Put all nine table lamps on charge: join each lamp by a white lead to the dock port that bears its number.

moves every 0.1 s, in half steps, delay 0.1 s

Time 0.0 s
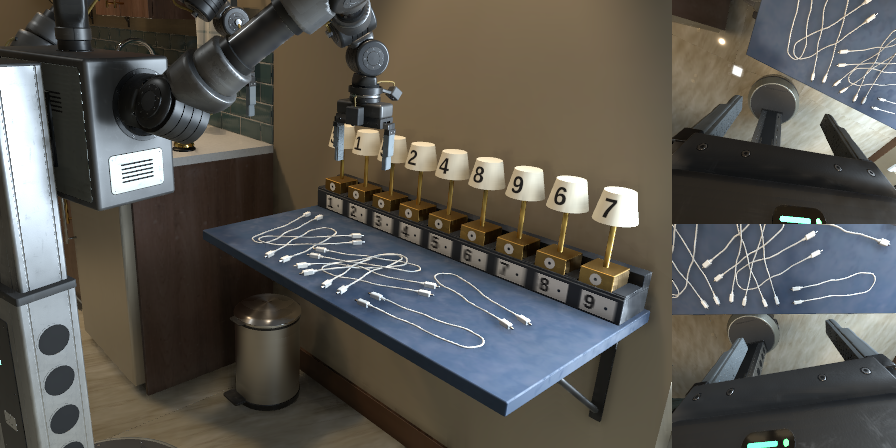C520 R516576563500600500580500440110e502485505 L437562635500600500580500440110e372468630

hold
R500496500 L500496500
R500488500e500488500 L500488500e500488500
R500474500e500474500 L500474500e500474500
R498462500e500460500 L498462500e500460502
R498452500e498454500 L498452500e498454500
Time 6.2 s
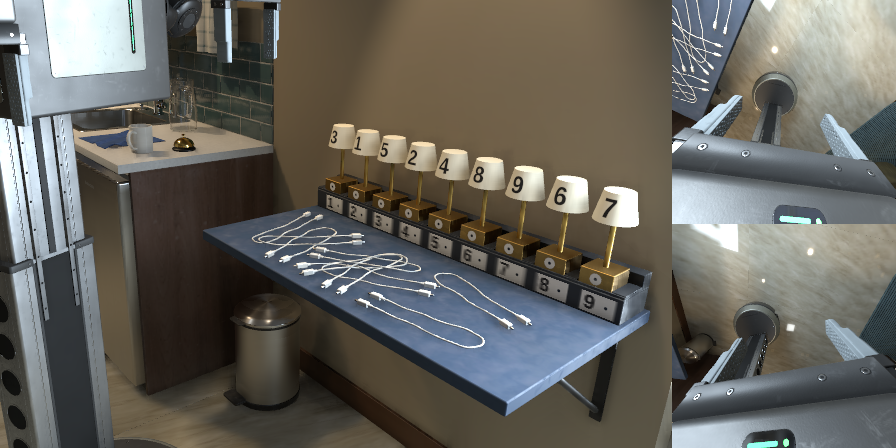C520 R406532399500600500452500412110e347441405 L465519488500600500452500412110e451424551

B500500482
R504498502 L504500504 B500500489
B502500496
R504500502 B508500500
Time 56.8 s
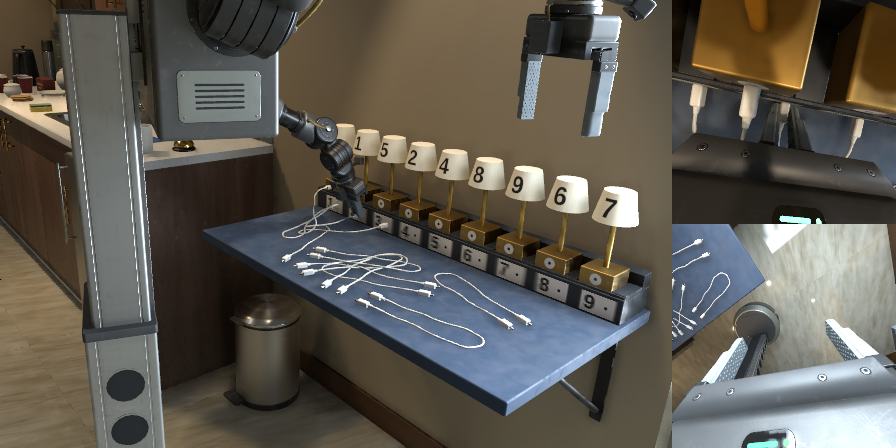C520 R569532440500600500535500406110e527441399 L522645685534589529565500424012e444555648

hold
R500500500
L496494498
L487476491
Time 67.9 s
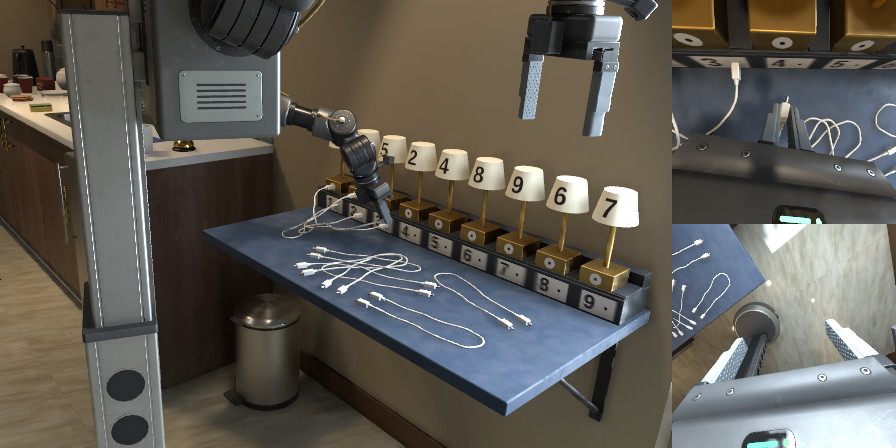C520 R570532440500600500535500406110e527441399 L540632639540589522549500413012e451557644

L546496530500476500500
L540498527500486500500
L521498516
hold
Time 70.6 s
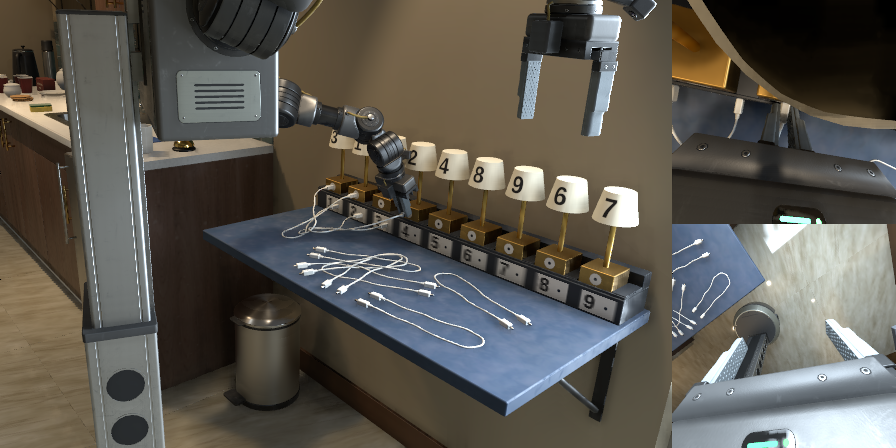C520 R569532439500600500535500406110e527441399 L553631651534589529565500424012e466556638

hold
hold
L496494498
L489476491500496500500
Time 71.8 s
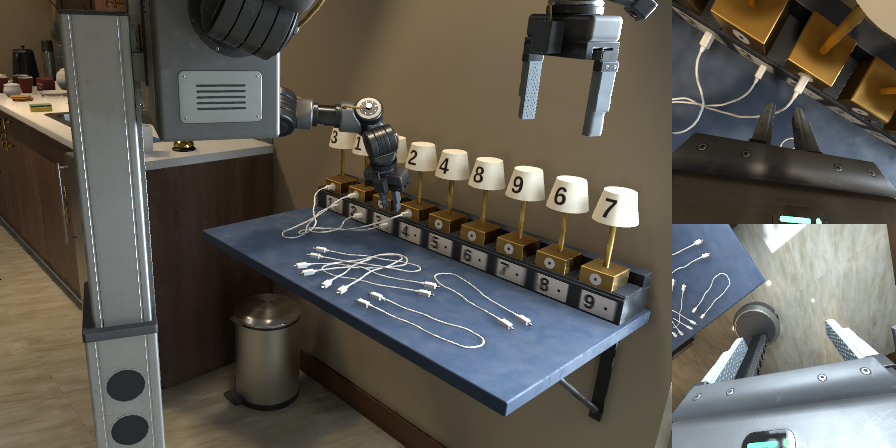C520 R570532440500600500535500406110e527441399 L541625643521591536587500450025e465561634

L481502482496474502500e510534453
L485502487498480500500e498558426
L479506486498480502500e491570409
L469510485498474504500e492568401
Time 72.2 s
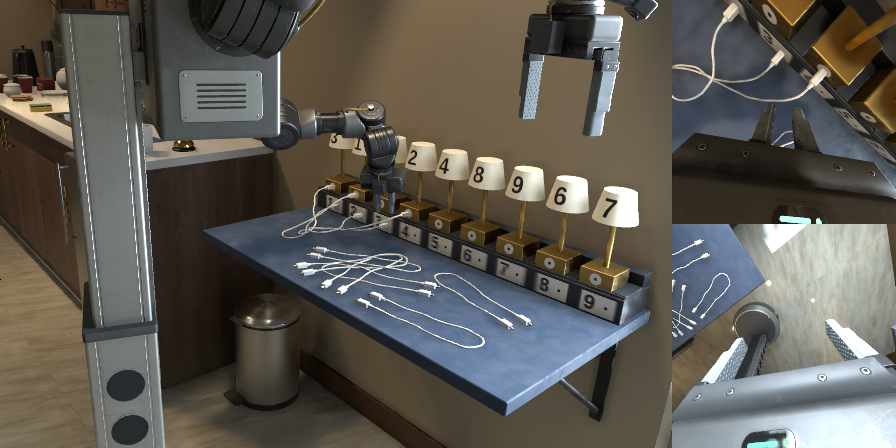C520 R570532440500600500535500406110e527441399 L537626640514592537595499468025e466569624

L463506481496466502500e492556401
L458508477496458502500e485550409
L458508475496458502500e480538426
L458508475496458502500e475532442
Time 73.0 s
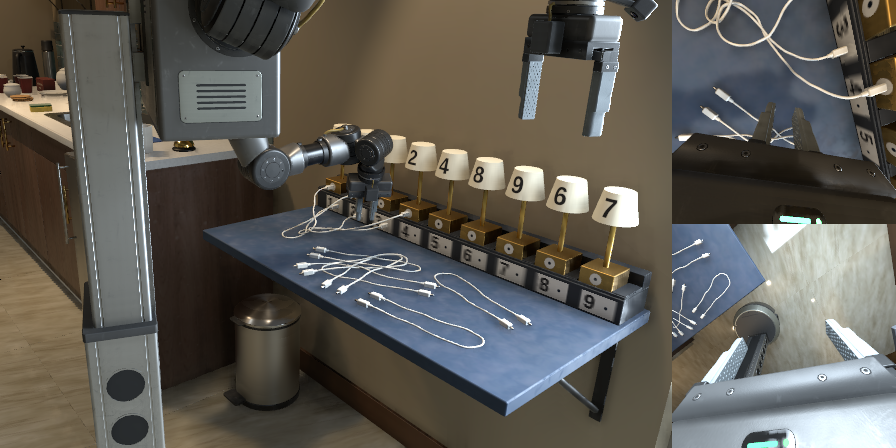C520 R570532440500600500535500406110e527441399 L522629632494595532598500518025e460586595

L460508475496458498500
L462508477496460498500
L460508477494460498500e474514470
L460506475494458498500e474512472
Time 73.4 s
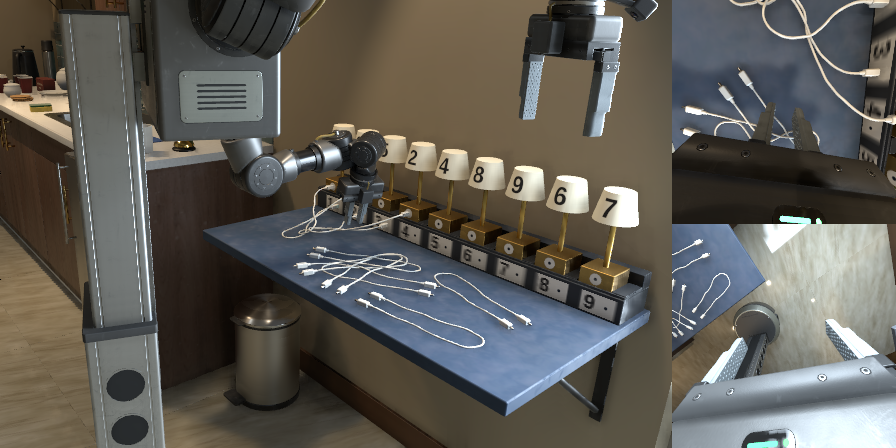C520 R570532440500600500535500406110e527441399 L515631627487596526589500545025e456589587

L460508475496458498500e466512477
L462506475496458496500e466512477
L460508477496460496500e466512475
L460508475496458496500e466510475
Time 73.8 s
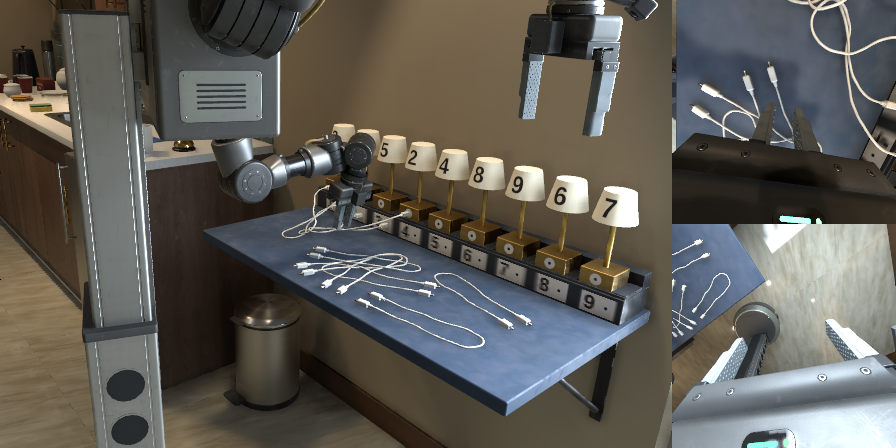C520 R570532440500600500535500406110e527441399 L506632621483597517571500571025e448592581

L460508477496458496500e461508481
L462508477496460496500
L460510477498462496500
L464522479498466498500
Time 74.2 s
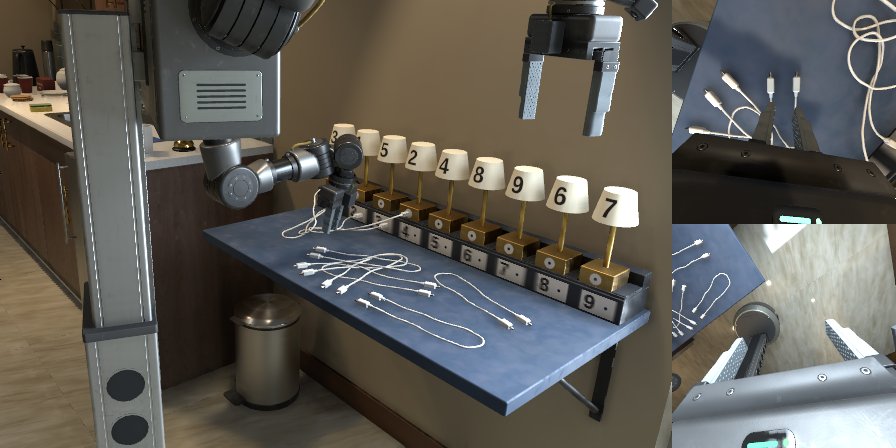C520 R570532440500600500535500406110e527441399 L499633617482598511551500586025e443593578

L473534486498476498500
L483532493498486498500
L492518497500494500500
L498504500
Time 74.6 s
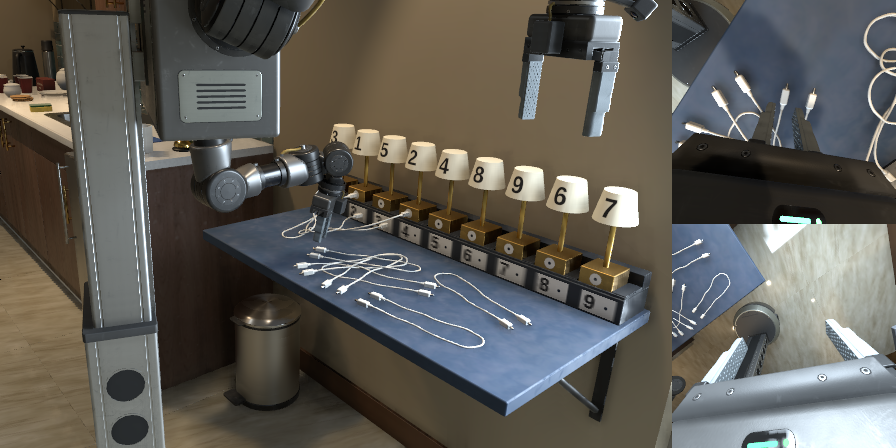C520 R570532440500600500535500406110e527441399 L493639614482598506534500594025e436594575

hold
hold
L502512500503502508500e496500530
L504526500507502519500e500498554
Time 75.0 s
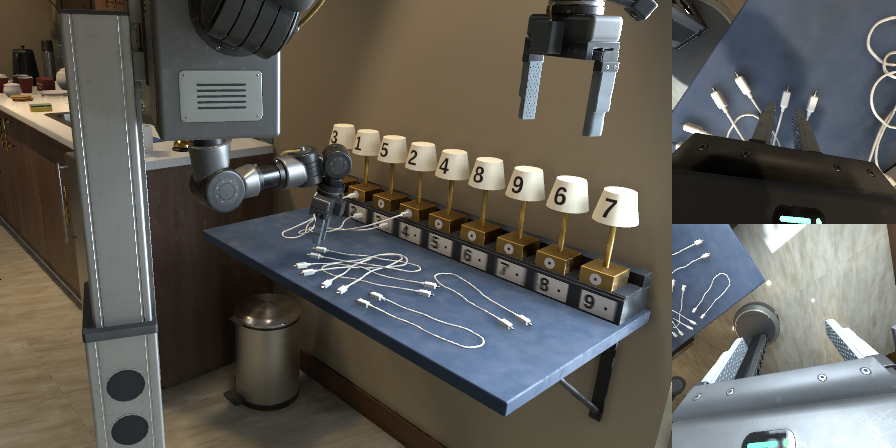C520 R570532440500600500535500406110e527441399 L493639614482598506534500594025e436594575

L504534502510502527500e509494565
L502532502510502527500e518490556
L496530504510502525500e518490548
L490528503508500523500e515492537
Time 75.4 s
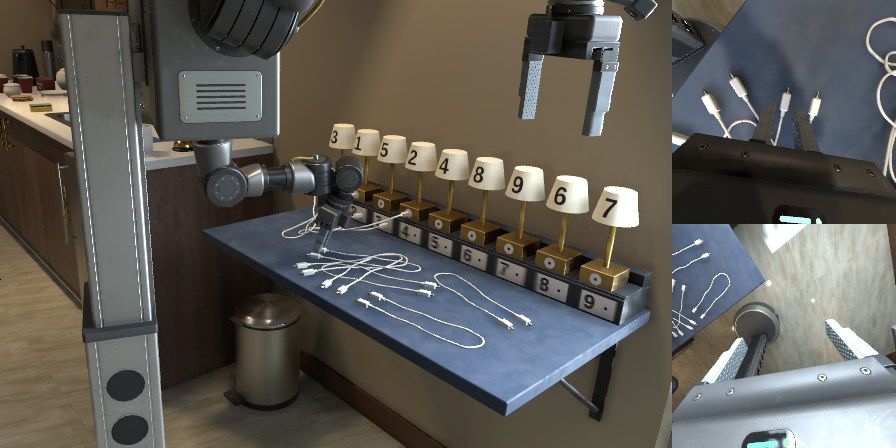C520 R570532440500600500535500406110e527441399 L494645614467594512535500594025e438593586

L490522503e508494525
L490518503502500506500e499498514
hold
hold
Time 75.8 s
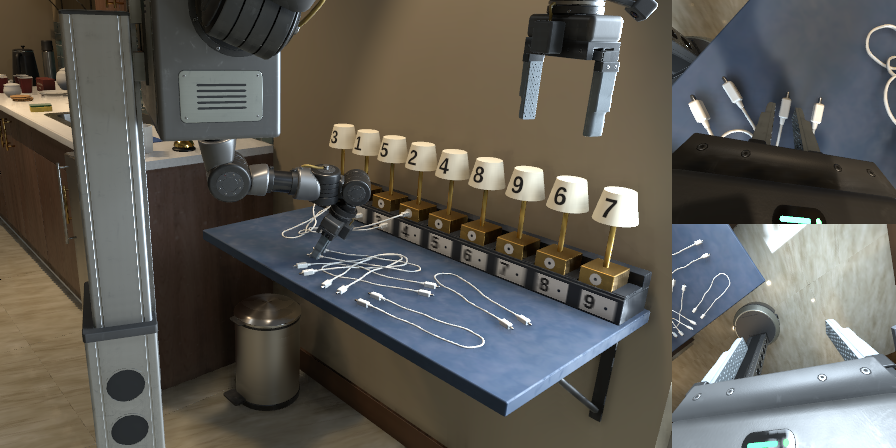C520 R570532440500600500535500406110e527441399 L492650615457589516535500594025e440592592

hold
L500500498500500498475
hold
L500500500500500500500
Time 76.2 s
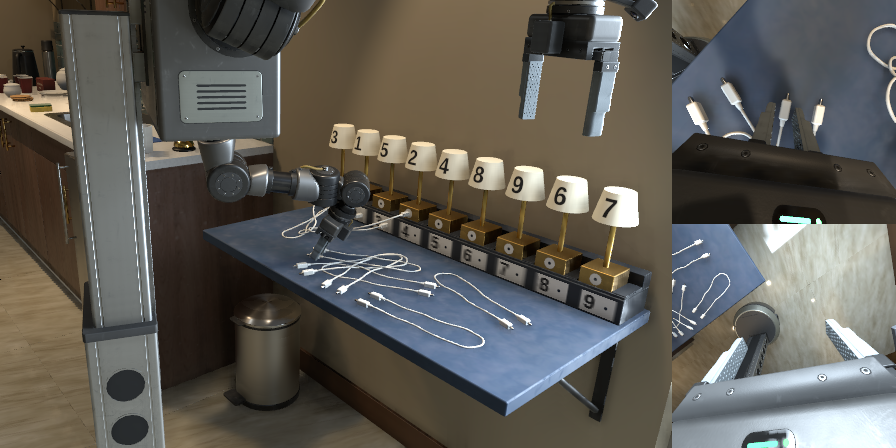C520 R570532440500600500535500406110e527441399 L492650615458589516535500594019e439592592

hold
hold
L500490500497502492500
L502480500493502481500e469504489
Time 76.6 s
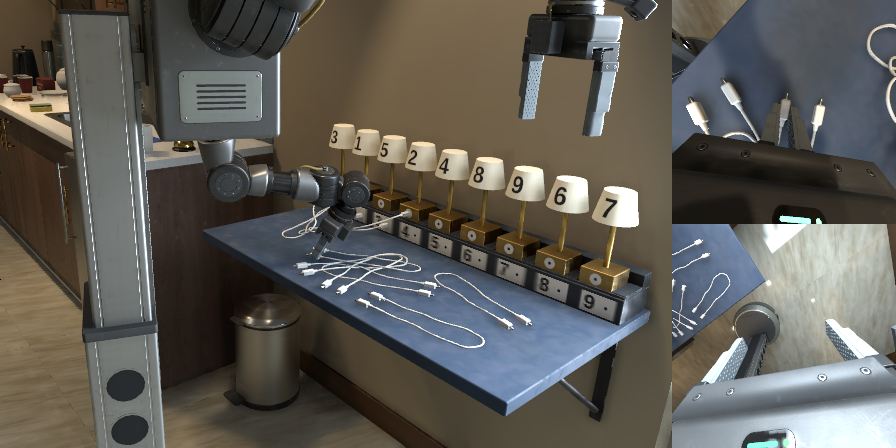C520 R570532440500600500535500406110e527441399 L492650615459590516536500593012e439592592

L502468500488504471500e456508476
L506462502486508469500
L514462505490518475500
L523468510493528483500
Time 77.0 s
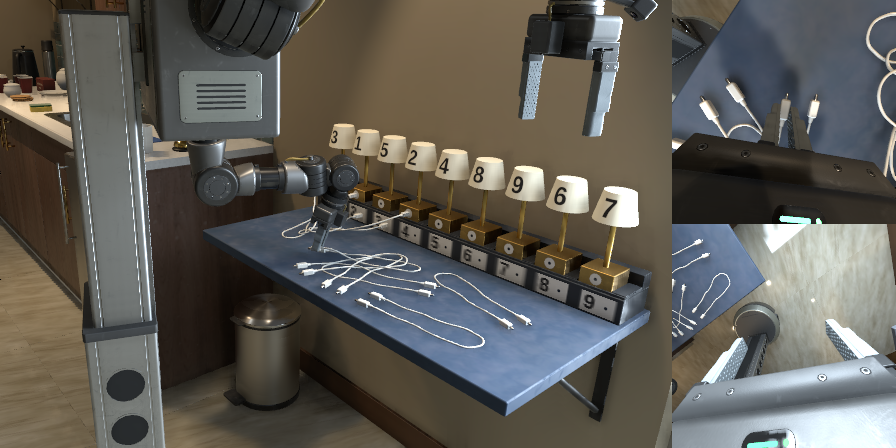C520 R569532440500600500535500406110e527441399 L493643615478597510541500591012e432594586

L533478513496536494500
L537486515500540500500
L539488515504540504500
L537488515504540504500
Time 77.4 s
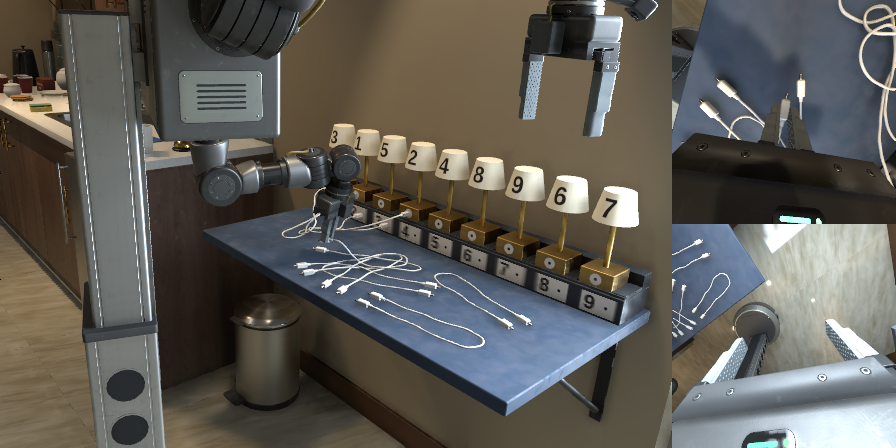C520 R570532440500600500535500406110e527441399 L499640618482597513561500580012e434593586

L537488513504540504500
L537488513504542502500
L539488513504540502500
L539488513504540502500
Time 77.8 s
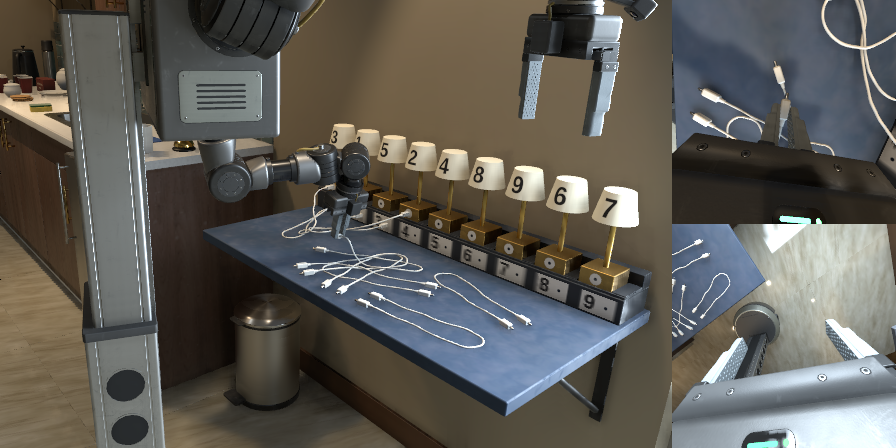C520 R570532440500600500535500406110e527441399 L506637620484596521580500560012e440592591

L539488513504540502500
L537490513506540502500
L537488515506540500500
L537488513506540500500
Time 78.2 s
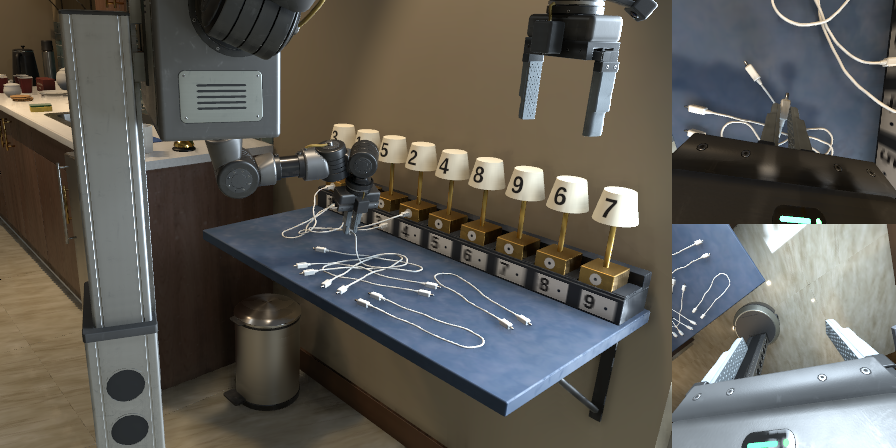C520 R570532440500600500535500406110e527441399 L514635623489595528593500536012e444590595

L537488513504540500500
L539488513504540500500
L539488515504540500500
L539488515506542500500
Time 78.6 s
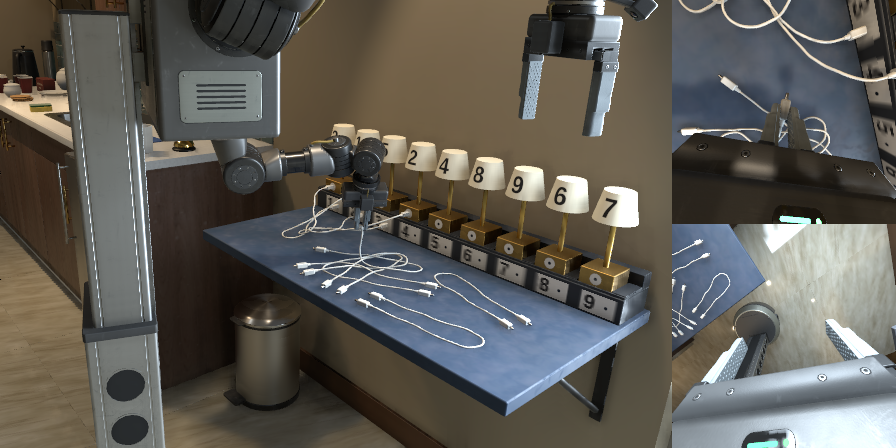C520 R570532440500600500535500406110e527441399 L521633626497594533600500509012e447589599

L537488513506542500500
L537488513506540498500
L537488513504540498500
L537488515504540498500
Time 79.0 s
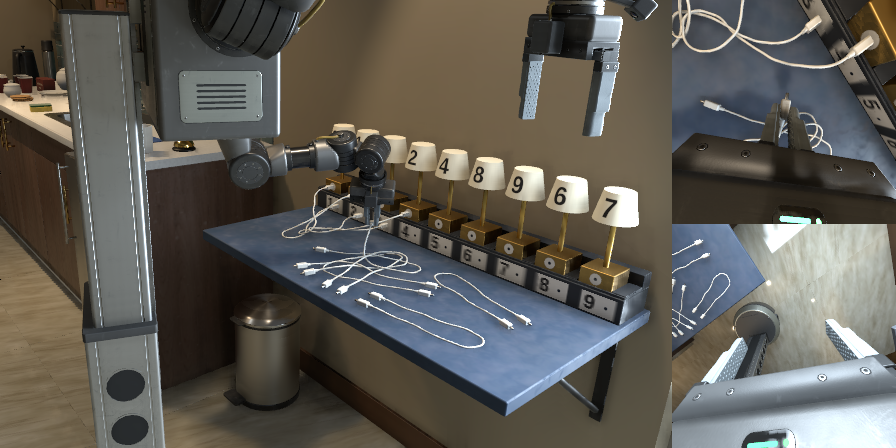C520 R570532440500600500535500406110e527441399 L529631628507593537598500481012e450587603

L539488513504540498500
L539488513504540496500e516482529
L537488515504540496500e513480533
L537486515504540496500e511480535
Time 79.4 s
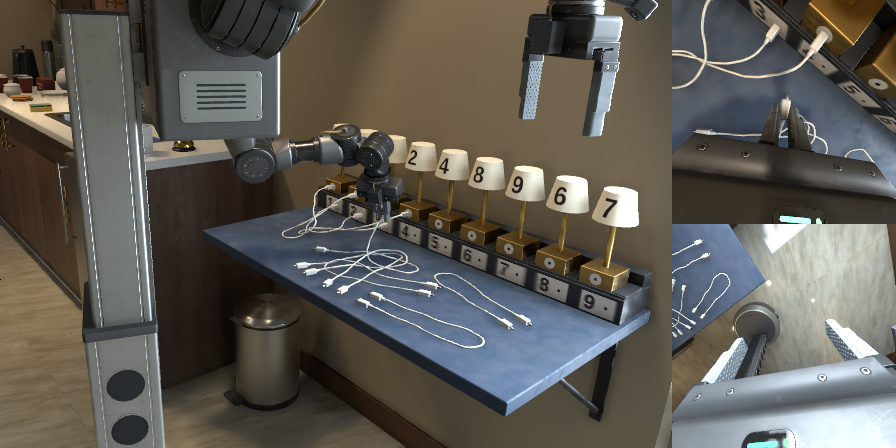C520 R570532440500600500535500406110e527441399 L537628631520591536588500452012e453583610

L537488515504540496500e509482533
L539490513504540496500
L548504522504538496500
L558524529502534496500
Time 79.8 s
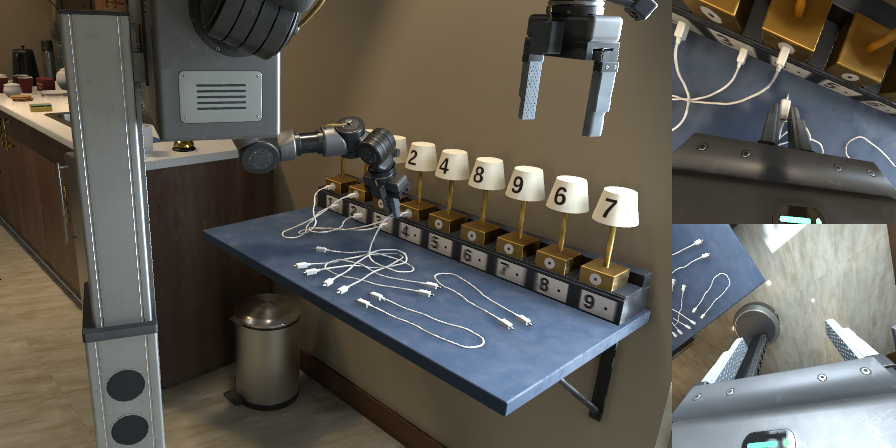C520 R570532440500600500535500406110e527441399 L544626634530590532573500432012e454580615

L556552533500520498500
L542576527
L523582518
L509568509502500498500
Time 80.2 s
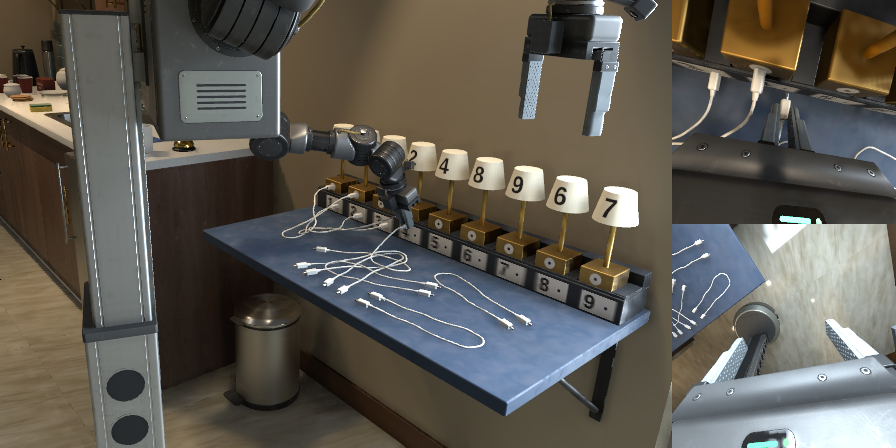C520 R570532440500600500535500406110e526441399 L554638639534590529565500424012e461573623

L500540502
hold
hold
hold
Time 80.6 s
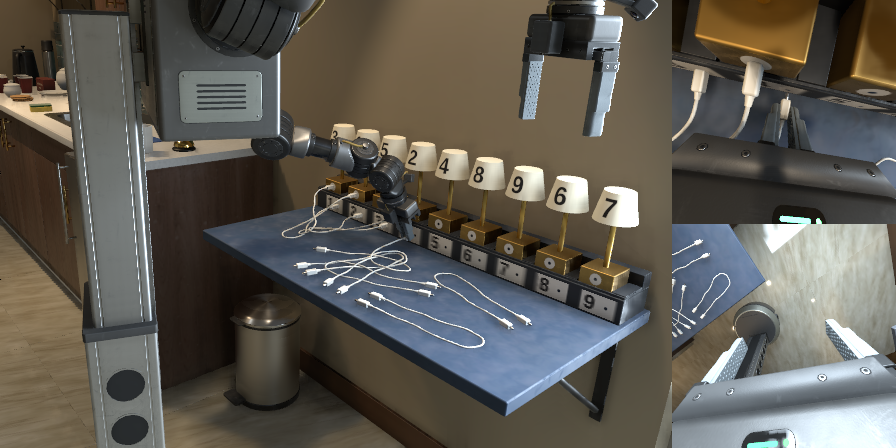C520 R570532440500600500535500406110e527441399 L554645640535589530565500424012e463572622

hold
L504500502
L506498504
L506498506
L506500506
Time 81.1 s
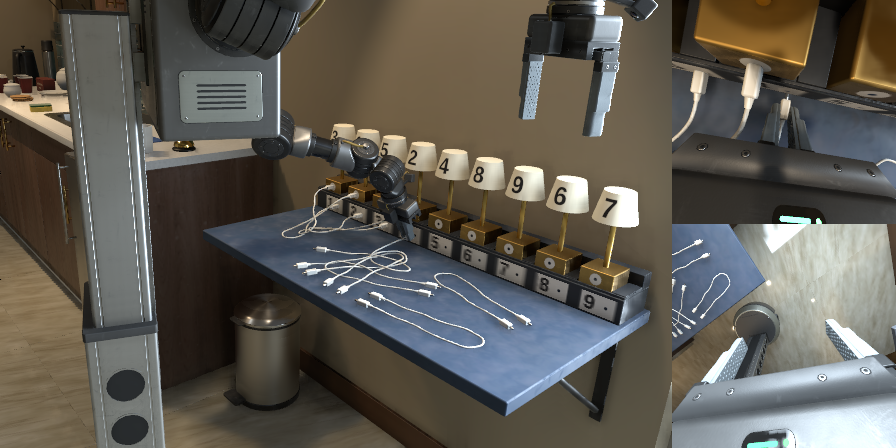C520 R570532440500600500535500406110e527441399 L555645641535589530565500424012e463572622

L511500511
L517500515
L521500518
L522502520
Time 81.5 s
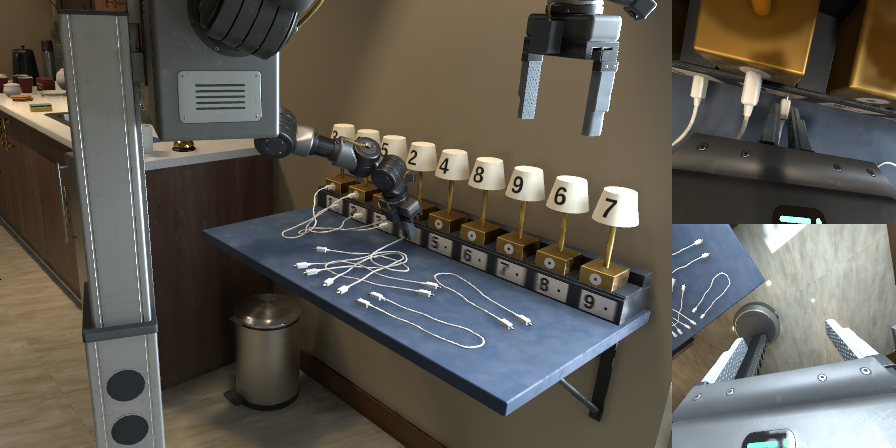C520 R569532439500600500535500406110e527441399 L556645642534589529565500424012e467571621

L519502518
hold
hold
hold
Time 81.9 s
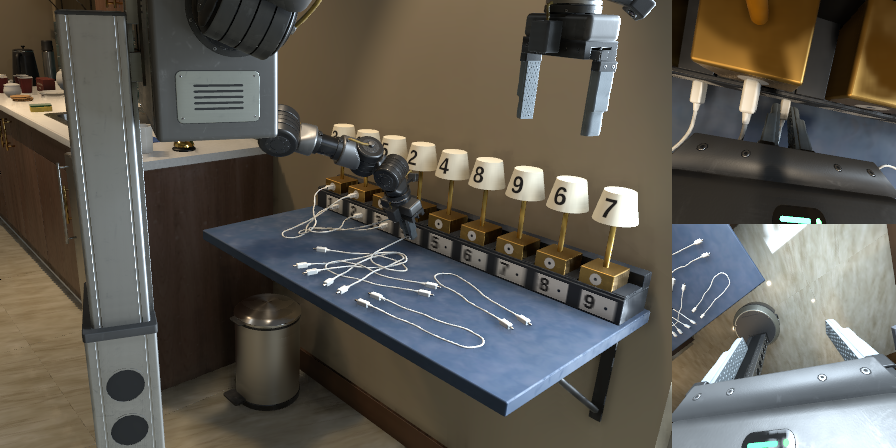C520 R569532439500600500535500406110e527441399 L557645643533590529564501424012e468570621

L506500506
L498500500
L496500498
hold
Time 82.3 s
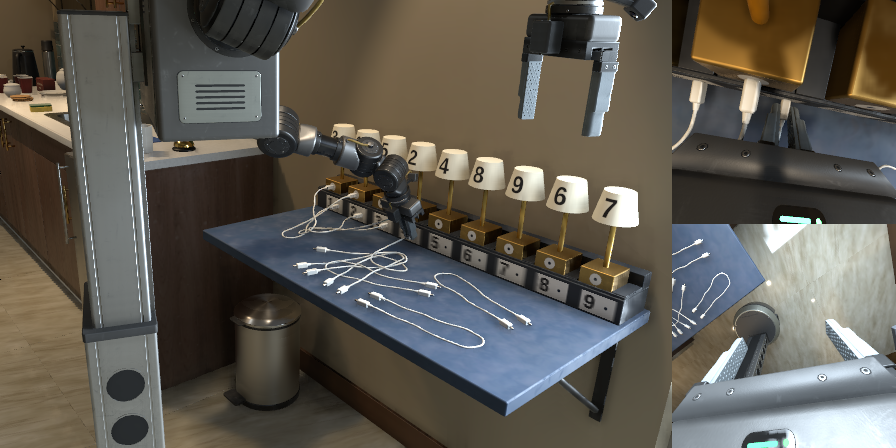C520 R570532440500600500535500406110e527441399 L557645643534589529565500424012e466571622

hold
hold
L500500498500500500513
R500500502
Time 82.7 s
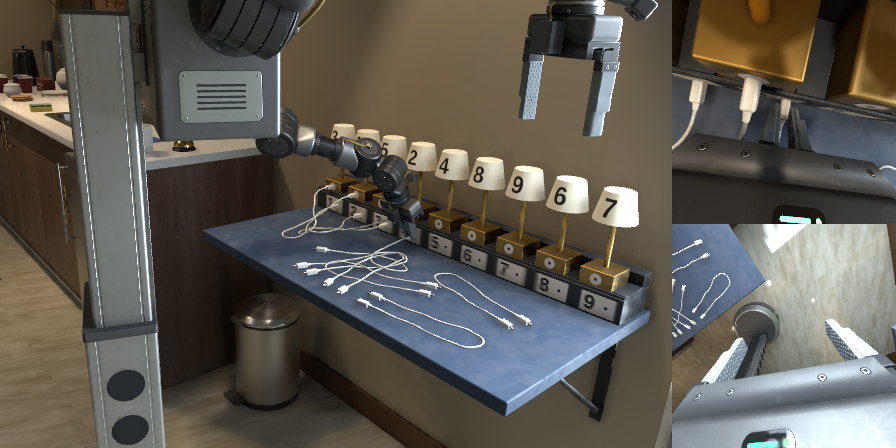C520 R570532440500600500535500406110e527441399 L557645643535589530565500424012e466571622

L498500500
L500500500
L498496498
L491476491
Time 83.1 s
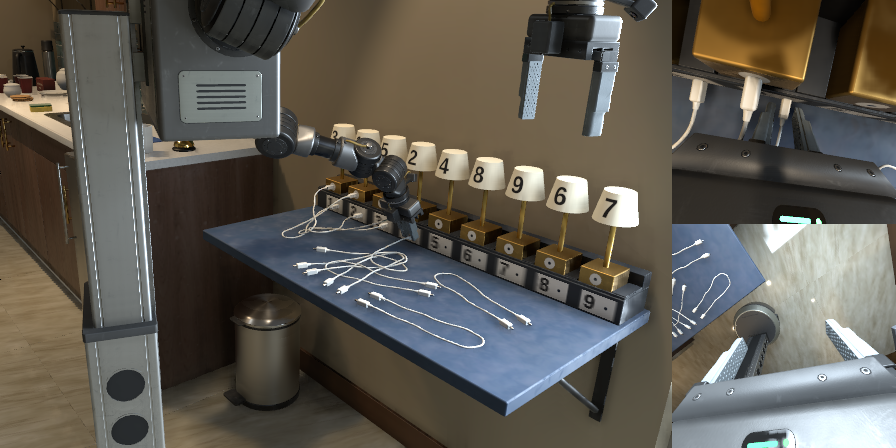C520 R570532440500600500535500406110e527441399 L557645642535589530565500424025e465571622

L477454482
L463434467e455514508
L449428456e450522498
R498500498 L444428453
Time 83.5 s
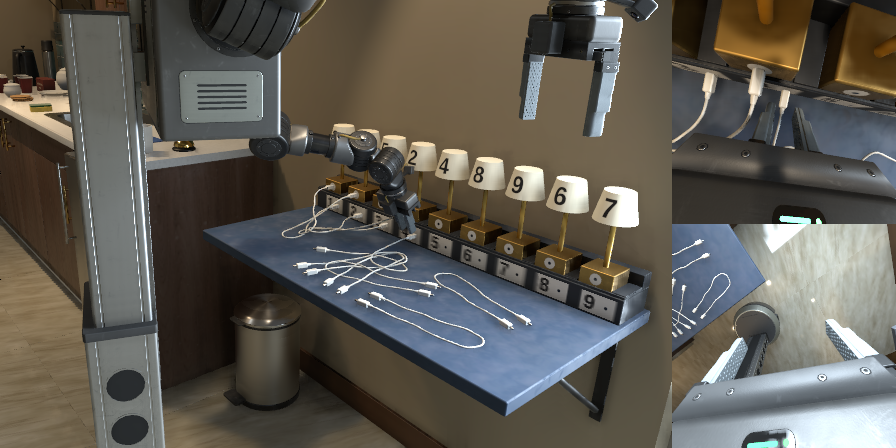C520 R570532440500600500535500406110e527441399 L553637639535589530565500424025e460573623

L447438456
L466460471
hold
hold
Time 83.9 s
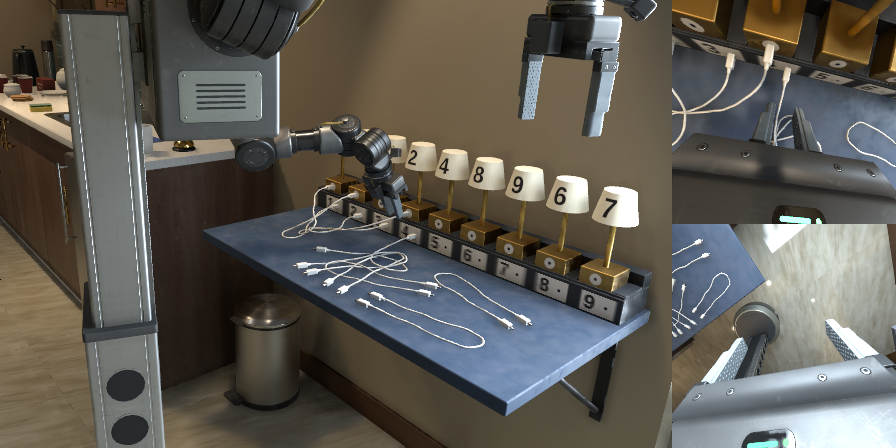C520 R569532440500600500535500406110e527441399 L543625630535589530565500424025e452580617

hold
hold
L500498498500502500500
L507494493502508500500
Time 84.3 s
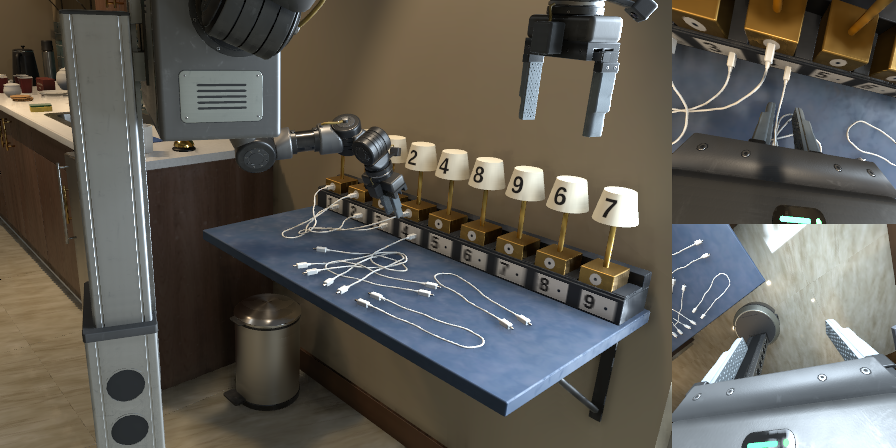C520 R570532440500600500535500406110e527441399 L543625631535589530565500424025e452580617

L518490481506522500500
L529484468510538501500
L536480455514554503500
L539478441520568504500
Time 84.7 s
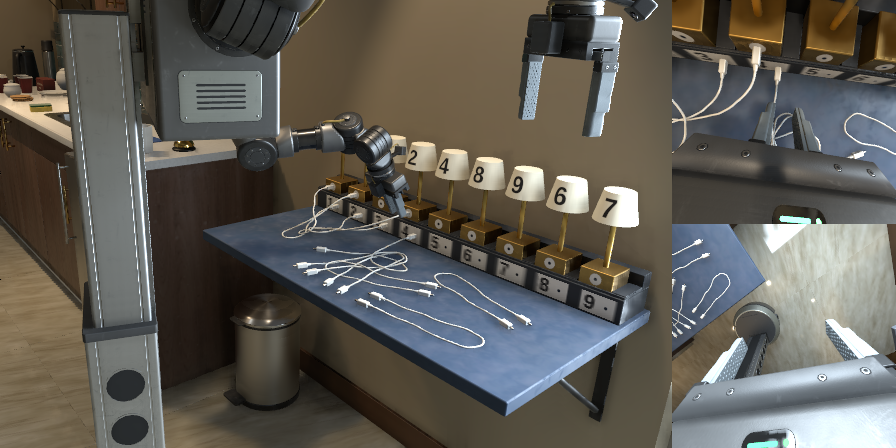C520 R570532440500600500535500406110e527441399 L546623627538588528554503416025e453578618

L538478427526582504500
L531480414530596506500
L519486407533606509500e529462534
L504496402535614511500e531456539
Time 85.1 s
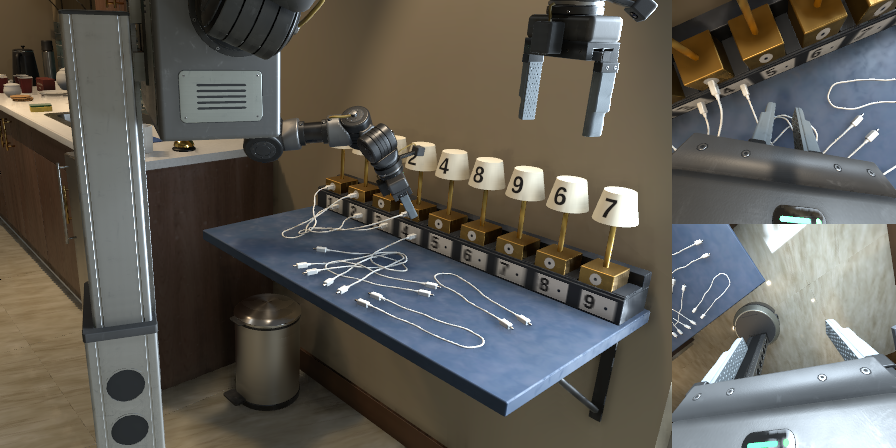C520 R570532440500600500535500406110e527441399 L553619614548585519503520402025e458574623

L482510404539622513500e529452542
L457520412539626517500e527452540
L432530428539626519500e525448540
L410538445536624523500e521446542
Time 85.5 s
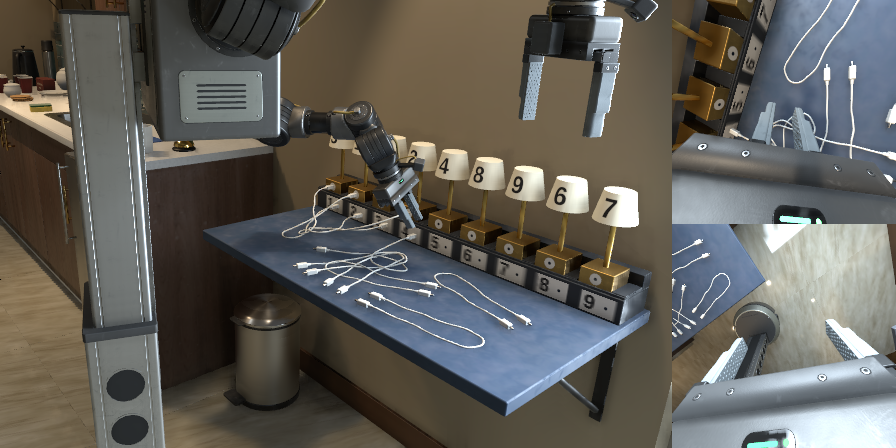C520 R570532440500600500535500406110e527441399 L549621593548588499425540447025e465562633

L391546463534622525500e517444539
L375548484530620528500e513444539
L365544505524612530500e509446537
L364538521518600532500e507450535
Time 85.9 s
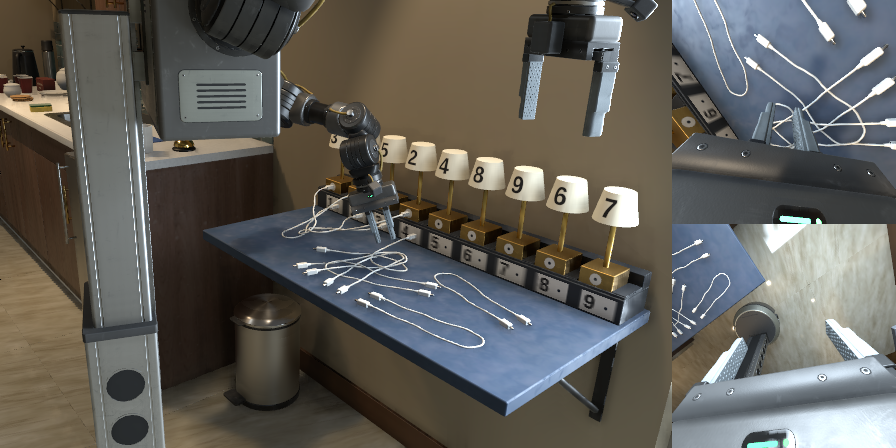C520 R570532440500600500535500406110e527441399 L531628587530595490407531519025e467554639

L363530531513592533500e506454531
L373522538507578533500e504458526
L385514539504566530500e500462522
L401508538502554526500e499468518
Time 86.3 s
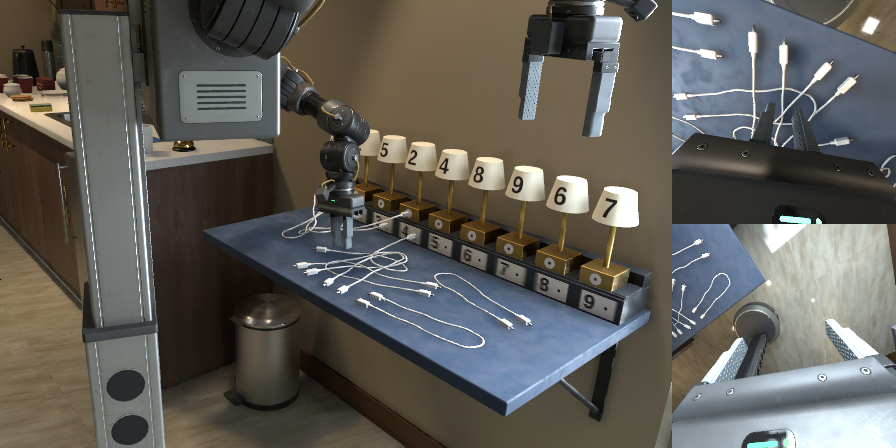C520 R570532440500600500535500406110e527441399 L505635592502599489433509574025e468545645

L423502530500542520500e501476512
L444500524501530516500e501484510
L465498513499518510500e502488506
R500498500 Le500496502
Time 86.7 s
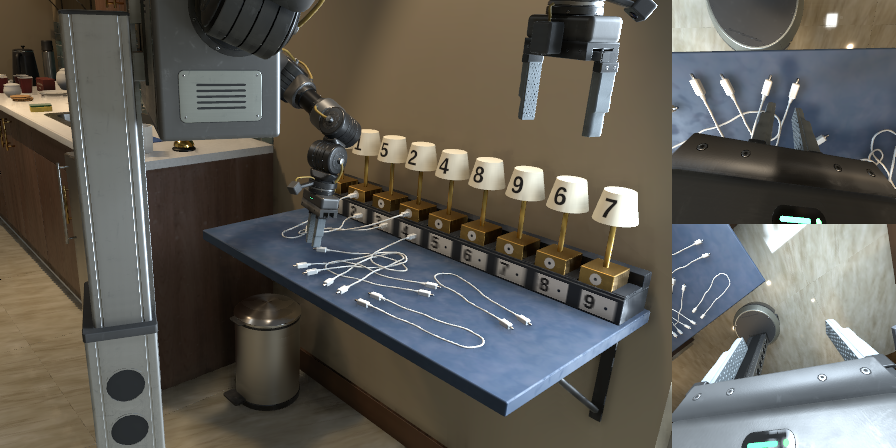C520 R570532440500600500535500406110e527441399 L489636599485599492458501591025e467540648

L496500502
hold
hold
hold
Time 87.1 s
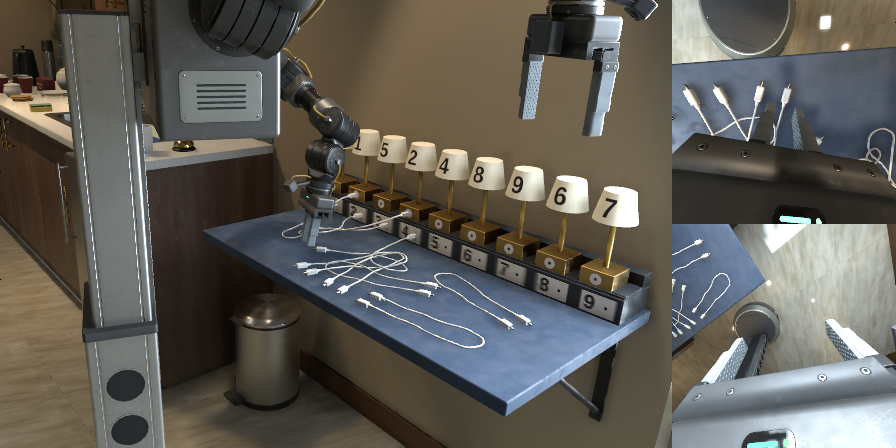C520 R570532440500600500535500406110e527441399 L487636600483598492461500592025e467540648

L500520500495502512500
L498538500492504521500
L496550500490506527500
L494548500490506525500
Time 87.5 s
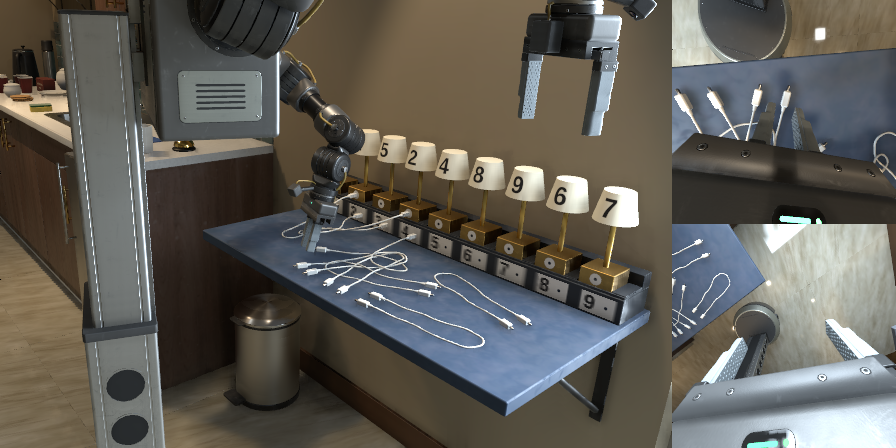C520 R569532440500600500535500406110e527441399 L486640600474596490462500593025e470542646

L492542497490504523500
L488536495492502521500
L488526497495500514500
L490518497
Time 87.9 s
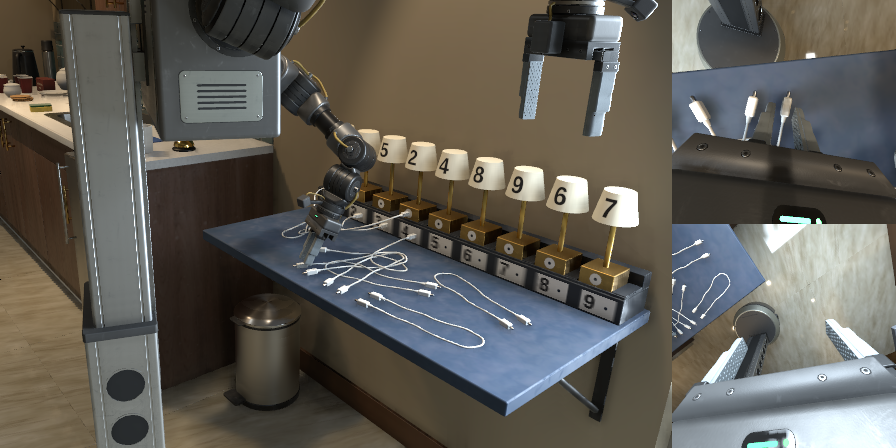C520 R570532440500600500535500406110e527441399 L484649599458589484465500594025e476548637

L494510500
L498504500500500500500
hold
L502500500500500500475
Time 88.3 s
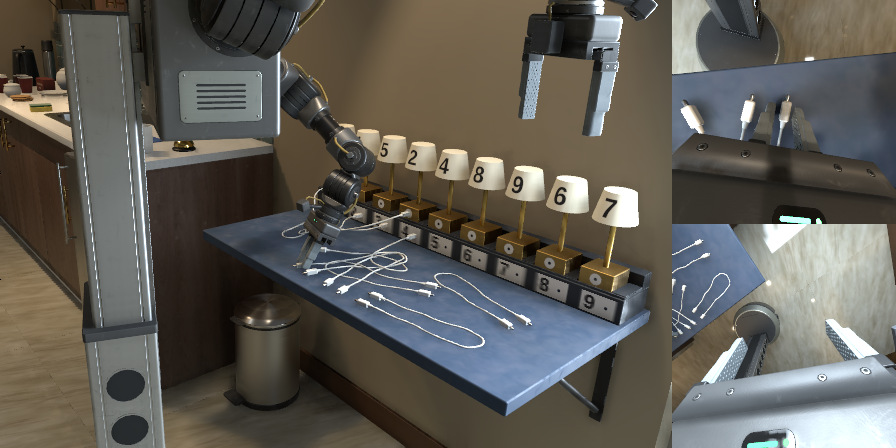C520 R570532440500600500535500406110e527441399 L484650599457589484464500593025e476549637

hold
hold
L500498500
hold
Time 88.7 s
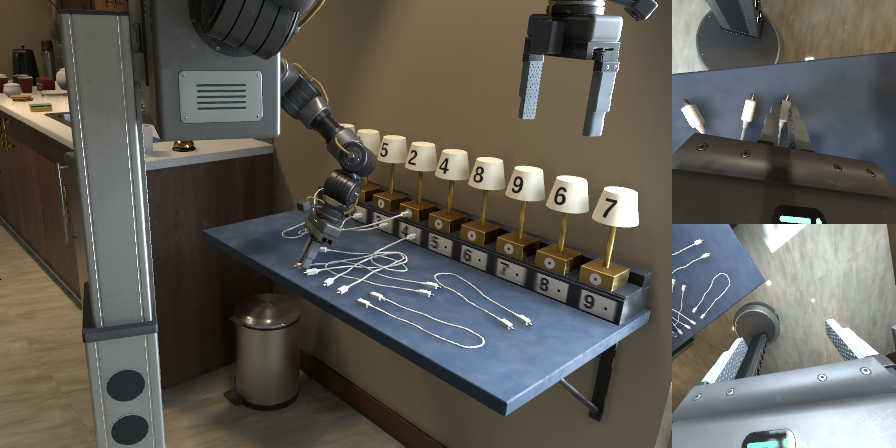C520 R570532440500600500535500406110e527441399 L484650599458589484464500593012e476549637

hold
L500496500
L502472500e503480512
L504446500500496500500e508456525
L514424503500484500500e507440535
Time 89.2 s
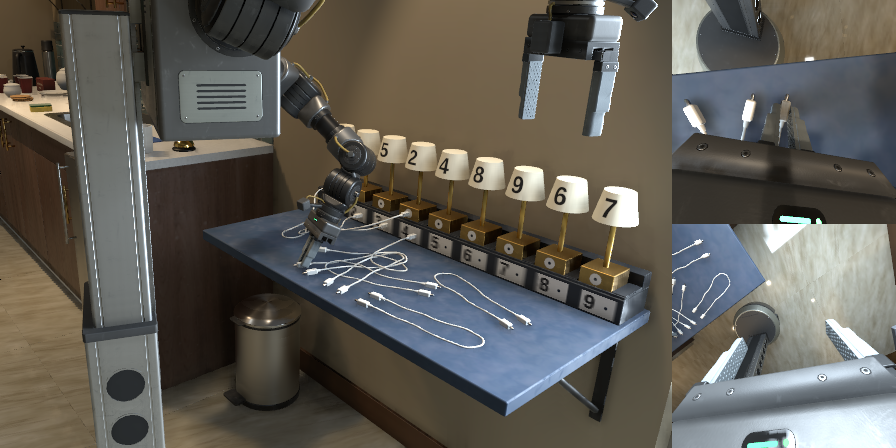C520 R570532440500600500535500406110e527441399 L484649599458589484464500593012e476548638

L522422504500472502500e501434538
L530442504500462502500e493452532
L532470507500460502500
L536490507500458500500
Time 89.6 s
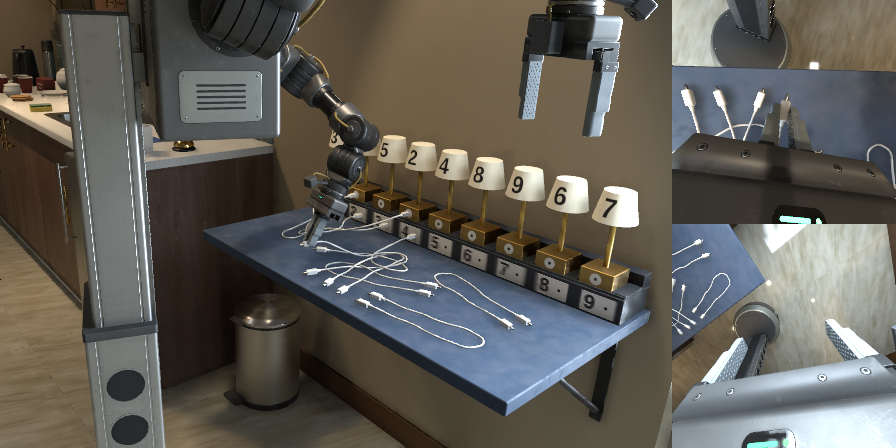C520 R570532440500600500535500406110e526441399 L488634599461589476447500585012e476536645

L536498507500456500500
L534502505500458500500
L534500507500458498500
L536500507500458498500
